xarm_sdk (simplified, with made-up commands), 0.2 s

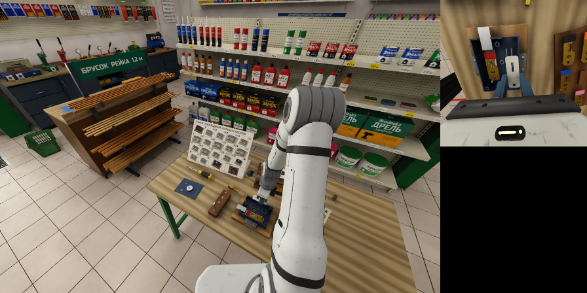R 456 -77 103, 1 0 -100, 86 -51 1, 25. Base. Camera 9 148 824, 77 -2 -64, -3 -100 0
arm.set_servo_cartesian([455.5, -77.0, 102.9, 179.5, -0.1, 59.5])
arm.set_gripper_position(195)
base.move(0.0, 0.0, 0.0)

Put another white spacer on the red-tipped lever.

arm.set_servo_cartesian([412.2, -57.3, 106.8, 179.9, 0.1, 58.2])
arm.set_gripper_position(168)
base.move(0.1, 0.0, 0.0)
